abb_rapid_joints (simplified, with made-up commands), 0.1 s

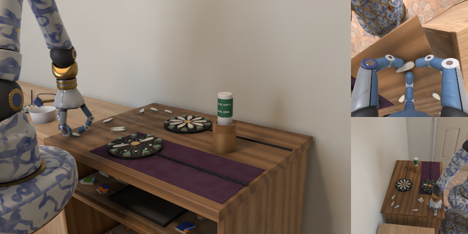R joints -29 18 3 132 -2 30 3, 341 174 6, 0 0 -100, 86 50 0, 29, tips 0 -22 133, 19 11 133, -20 11 132. Torso joints 489. Base. Camera -233 -760 391, 72 62 -31, 65 -76 -3
MoveAbsJ [-28.6,17.8,3.3,132.1,-1.7,30.3,3.0], v10, fine, tool0;
g_MoveTo 28.6;
Set_thumb [0.0,-22.0,132.7];
Set_index [19.5,10.9,132.8];
Set_middle [-19.6,11.2,132.5];
Set_torso [489.4];
Set_base [0.0,0.0,0.0];

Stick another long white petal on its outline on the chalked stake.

MoveAbsJ [-28.7,18.3,3.3,132.1,-1.7,29.8,3.1], v20, fine, tool0;
g_MoveTo 19.7;
Set_thumb [0.0,-17.6,132.7];
Set_index [15.7,8.7,132.2];
Set_middle [-16.3,9.6,132.5];
Set_base [0.1,0.1,0.0];
